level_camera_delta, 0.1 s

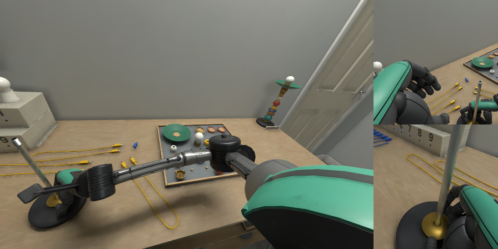R -313 450 200, -45 85 -26, -64 -10 76, 27, tips 17 18 107, 16 75 107, 7 45 62, -11 43 56, -22 42 51. L -459 149 125, 58 79 21, -1 26 -97, 39, tips 15 -20 124, 21 -74 125, 4 -74 125, -12 -75 122, -27 -77 109. Base. Head -41 24. Camera 475, 8 55 83, 99 -15 0

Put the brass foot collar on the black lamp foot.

R500500500500500500502t499498501i500502500m500500500r500500500l500500500 L500500500500500500499t500500500i500501500m500500500r500500500l500500500 B500500500
